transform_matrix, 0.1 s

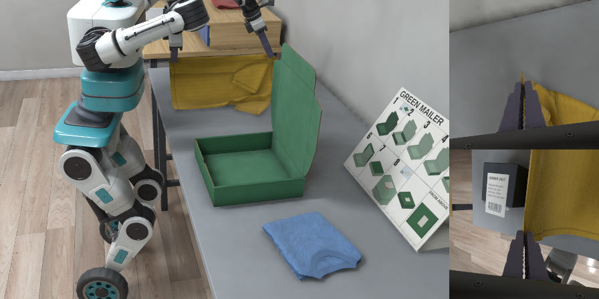R 234 192 169, -9 49 -87, 16 -85 -50, 4. L 614 273 175, 45 8 -89, 18 -98 0, 5. Base. Camera 440 -1638 824, 0 87 -50, 100 2 3
right matrix: 0.983 0.157 -0.091 0.234 0.181 -0.851 0.492 0.192 0.000 -0.500 -0.866 0.169; gripper: 0.004
left matrix: 0.876 0.180 0.448 0.614 0.160 -0.984 0.083 0.273 0.456 -0.001 -0.890 0.175; gripper: 0.005
base: 0.000 0.000 0.000

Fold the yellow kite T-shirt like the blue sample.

right matrix: 0.983 0.157 -0.094 0.235 0.183 -0.852 0.490 0.184 -0.003 -0.499 -0.867 0.176; gripper: 0.006
left matrix: 0.875 0.181 0.449 0.616 0.161 -0.984 0.083 0.265 0.456 0.000 -0.890 0.181; gripper: 0.007
